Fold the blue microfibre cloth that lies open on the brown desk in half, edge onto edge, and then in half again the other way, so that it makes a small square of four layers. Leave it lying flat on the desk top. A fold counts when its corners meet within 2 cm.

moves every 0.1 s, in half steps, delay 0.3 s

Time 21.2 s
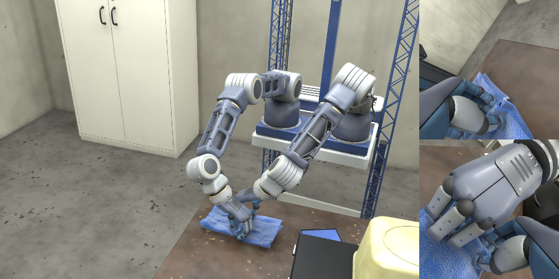C528 R519694474500600500589500455013t512524606i517550606m503549606r489549602e526616551 L526694491500600500589500455012t512475605i518450606m504450605r489451603e600602520

Ri500497499m500495499r500495499 Li500504499m500507499r500506499
Rt501512497i500494498m501498498 Li500502499m500508499
Rt502519494i499490496m501496497 Lt501489497i500505498m500503498
Rt502524492i499487495m501495497 Lt501481495i499508497m500504497
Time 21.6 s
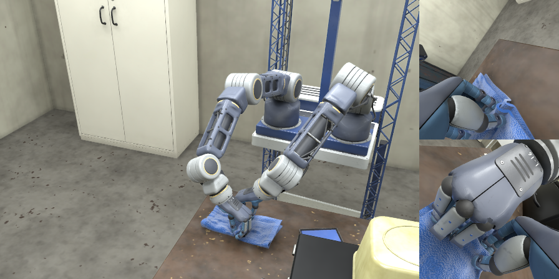C528 R519694474500600500589500455009t512524606i518546606m503545606r489541603e526616551 L526694491500600500589500455007t512474606i518455606m503455607r489458603e600602520

R499506504 Lt502474492i499511495m501505496
R499504504 L504500501t502473491i498512495
R499488504500500498500 L504486501500498498500
R501470504499500496500m500494497 L506466501499500496500m500507497
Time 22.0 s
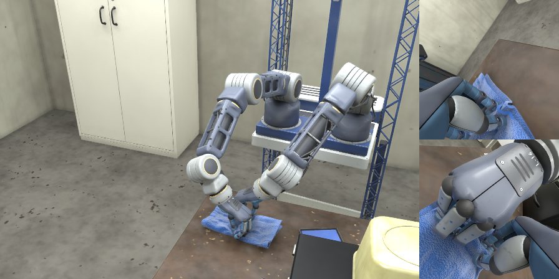C528 R519694474500600500589500455006t512527605i518545606m504545605r489539602e526616551 L526694491500600500589500455006t512475606i518458605m503457606r489460603e599602520

R508446498497502495500 L512444498497502495500
R517428494497502495500 L519430494497502495500m500506497
R528426488497504495500 L531426490497504495500
R540432484497506495500 L543432483497504495500
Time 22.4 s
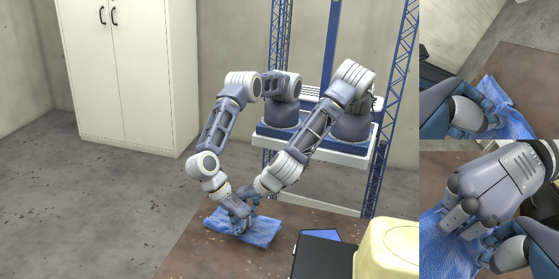C528 R519690474502600499589498455005t512528605i518545606m503545606r489539602e526615551 L527689491502600499589498455004t510474606i514458605m504457606r489460603e600600522

R547436480497506496500 L551438479499506496500
R547440480497506496500e532472497 L551442479499506496500
R541450483 L545450480497506496500
R532462489500504498500 L534462487
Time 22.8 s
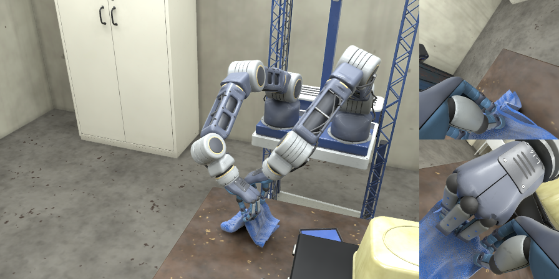C528 R526675471506600497588493452005t512528605i518545606m503545606r489539602e528607553 L534675487506600497588493452004t510474606i514458605m503457606r489460603e603591526

R517478494 L521478494
R506492499
L500498502
hold
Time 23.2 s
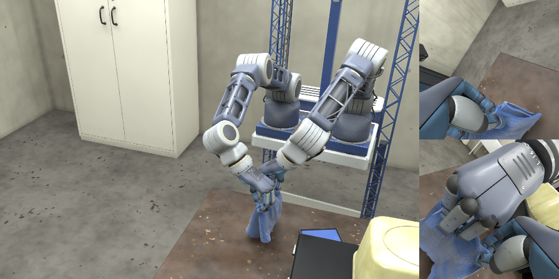C528 R534665467507600496586492449005t512528605i518545606m503545606r489539602e534601553 L543665484507600495586491449004t510474606i514458605m503457605r489460603e608587528

hold
hold
R500498502
R498498502
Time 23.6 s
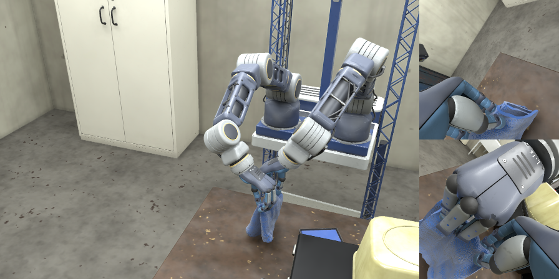C528 R534665467507600496586491449005t512528605i518545606m503545606r489539602e535601553 L543665483507600495586491449004t510474606i514458605m503457605r489460603e609586528

R488504509497500495500 L488504511497500495500
R471512518494500489500 L472512520493500487500
R459518527491500488500 L459516527488500480500
R455518530491500486500 L453518530485500479500
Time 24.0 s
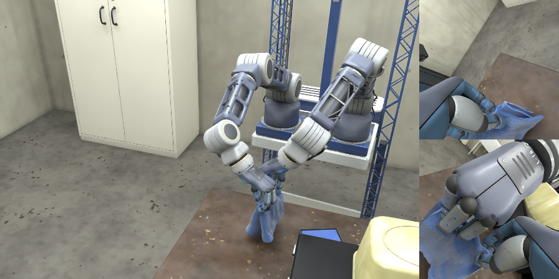C528 R534665467507600496586491449005t512528605i518545606m503545606r489539602e535601553 L543665483507600495586491449004t510474606i514458605m503457605r489460603e609586528

R451520531490500484500 L450520533485500477500t504474491
R450522533490500482500 L450522533487500476500
R450522533490500484500 L450522533487500476500
R449522531490500484500 L450522533485500477500
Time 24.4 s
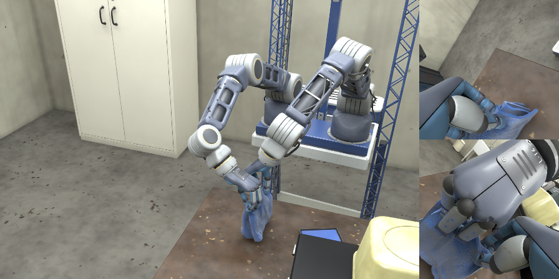C528 R527669472516598490584481450005t512528605i518545606m503545606r489539602e527602557 L535669488520597488584477450004t511475606i514458605m503457605r489460603e599586532

R448528533490500484500 L448528533485500479500
R444532536490500484500 L444534536487500478500
R444536536491500486500 L444538536487500478500
R444540534491500488500 L444540536488500482500
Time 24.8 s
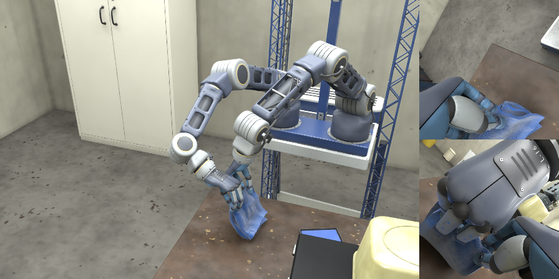C528 R515675479530594483581465452004t512529605i518546606m503546606r489539602e516608562 L523675495538590477577455454004t511475606i514459605m503458605r489460603e584590538

R448542533492500489500 L448542533491500486500
R453542530494500491500 L452542532491500488500
R462534524497500495500 L463536526494500491500
R473526518499500496500 L473526518497500496500
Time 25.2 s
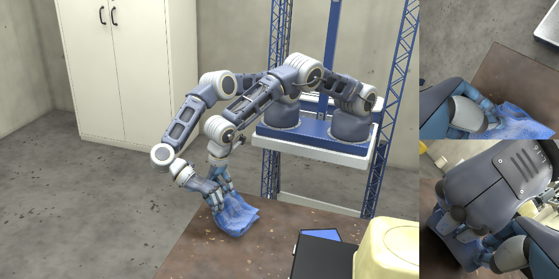C528 R503683486539589476576454455004t512529605i518546607m503546606r489539602e506619566 L511683502551581470569441458004t511475606i514459605m503458605r489460602e569601544

R486512511 L488512509498500498500
R497504505
L502498502
hold
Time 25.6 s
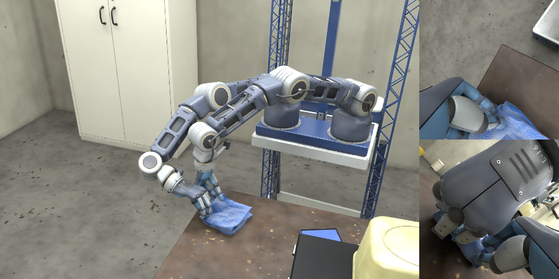C528 R495690490543587475574450456004t512529605i518546607m503546606r489539602e502630568 L504690507555577467566436460004t511475606i514459605m503458605r489460602e561612548

hold
hold
hold
R504498499
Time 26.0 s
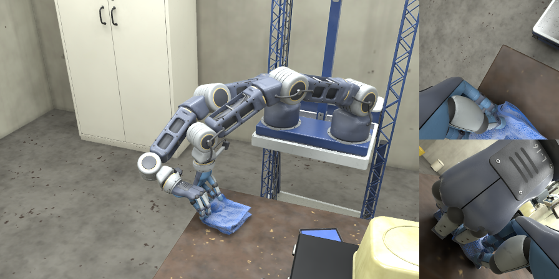C528 R495690491543587475574450456004t512529605i518546607m503546606r489539602e501631569 L503690507555576467566436461004t511475606i514459605m503458605r489460602e560613549

hold
R504498499
hold
hold
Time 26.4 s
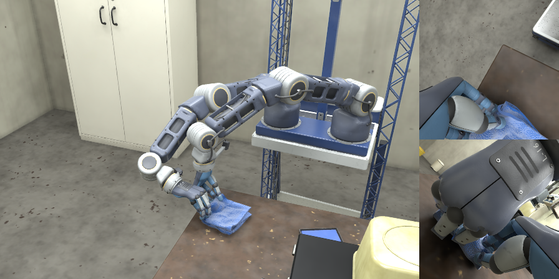C528 R495690490543587475574450456004t512529605i518546607m503546606r489539602e501631568 L504690507555577467566436461004t511475606i514459605m503458605r489460602e560613549

R502496502 L502496502
R502494502t502514495i499490496m500496498r500503501 Lt503479493i502508497m500502499r500498500
Rt501501498i499503499m500506499r499513502 L502496502t502493497i503495500m500491500r500490501
Rt500489500i499514500m500516500r500519501 Lt502507498i502482501m500482500r499479501
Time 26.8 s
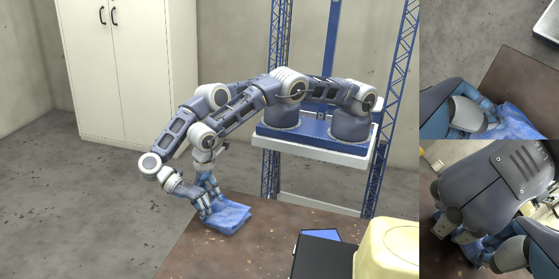C528 R495690490543587475574450456004t512529605i518546607m503546606r489539602e501631568 L504690507555577467566436461004t511475606i514459605m503458605r489460602e560613549

Rt500486500i499516499m501513499r500521499 L502496500t501511499i501480500m500484500r500482500
R500494502t500485500i500515498m501512499r501514499 L500494502t501513499i501482499m500486500r501489499
R493480506t500493500i500507499 L493482506t500507500i501491499m500493500r501493499
R486462513500502502500m500503500 L489464508503500504500t500502500m500497500
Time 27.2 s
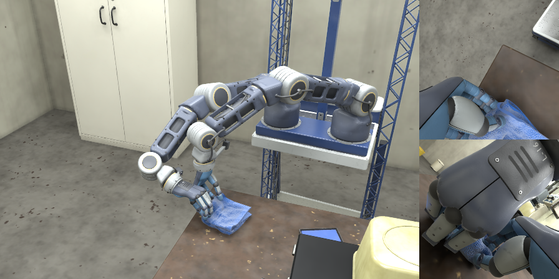C528 R495690490543587475574450456012t512527604i518551606m503553606r488550603e501630568 L504690507555577467566436461011t512474605i517452606m503449605r488450603e560612549

R488448521501506504500 L504452497506500511500
R491446526504510507500t500501500 L526448478512500520500i500501500
R499460527506514509500e508416527 L546460464516500527500e562436463
R508476527506516509500e513422524 L560474455516500529500
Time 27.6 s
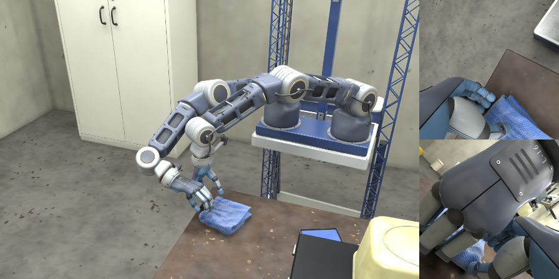C528 R493685492542587475574451455037t512514604i517564605m504564605r489563602e501628570 L502685508554578468567437460037t512486604i518436605m503436605r489437602e560612549

R511482524506516509500 L568480451516500529500
R511484524508514511500 L567480449519500531500
R512484526508514511500i500499500 L567480449519500531500
R512484526508516509500 L567482449518500529500
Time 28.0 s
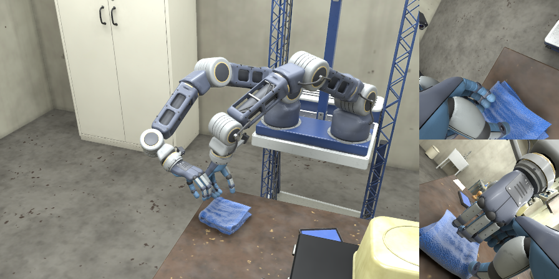C528 R493678497535590474572456446036t512515604i517564605m504564605r489564602e502611576 L510679501540588476576453455036t512485605i518437605m503436605r489436602e572599542

R509484525508516509500 L565482450518500529500
R509484523508514509500 L564484452518500529500
R508486519507512507500 L553488462515500523500
R507490513505510505500 L539490471510500518500
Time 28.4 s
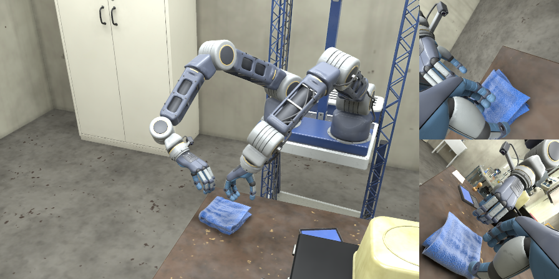C528 R495675502525594476567466435036t513515604i517563605m504564605r489564602e506598581 L525675489516598490584481450036t512485605i518437605m503436605r489436602e591593531

R504494507 L521492485
R503496504
L500498502500500500500
hold
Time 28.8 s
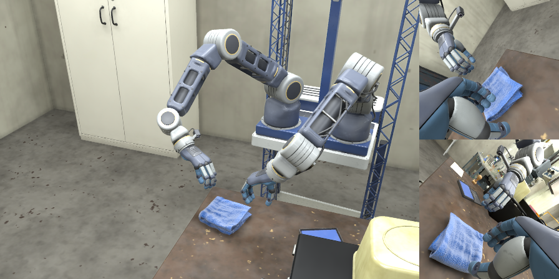C528 R496673506518596479563472428036t513515604i517563605m504564605r489564602e510589584 L534672481500600499586500449036t512485605i518437605m503436605r489436602e605595522

hold
hold
hold
R499498504 L497500505
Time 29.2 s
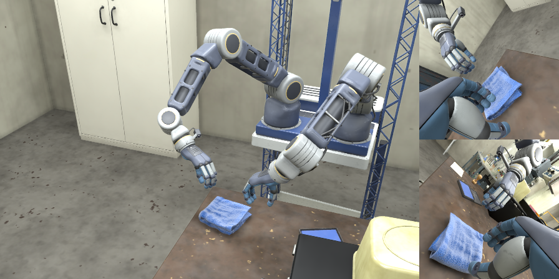C528 R496673506518596479563472428036t513515604i517563605m504564605r489564602e511589584 L535672481500600500586500449036t512485605i518437605m503436605r489436602e606596522

hold
R498498502
hold
hold
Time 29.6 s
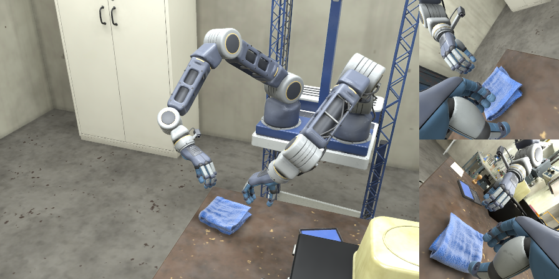C528 R496673506518596479563472428036t513515604i517563605m504564605r489564602e511589584 L534673481500600500586500449036t512485605i518437605m503436605r489436602e605596522

R504500489500496498500 L504502507502500508500
R507502474499490494500 L505504513503500514500
R510504457496484491500 L508508519504500520500
R510506449496482489500 L509510523505500525500
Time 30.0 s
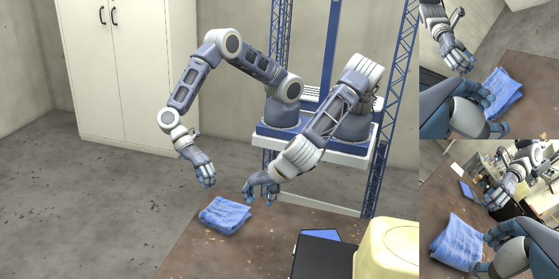C528 R496673506519596479563472428036t513515604i517563605m504564605r489564602e510589584 L534673482499600500586500449036t512485605i518437605m503436605r489436602e605596522

R513506446496480489500 L509512523508498529500
R518506447496480489500 L505514525508498529500
R529510451498482488500 L501516524506498527500
R540516457498484490500 L496518521508498527500
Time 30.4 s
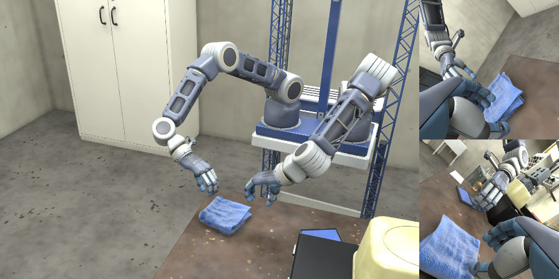C528 R497674498527594479568466435036t513515604i517563605m504564605r489564602e508598577 L535675485486599503585513449036t512485605i518437605m503436605r489436602e613595520

R552518465496488491500 L490520519508498527500
R563520469496492493500 L483522518508498527500e525550474
R570522473498492492500 L481522516510498527500
R569522478499492494500 L480522514509496525500
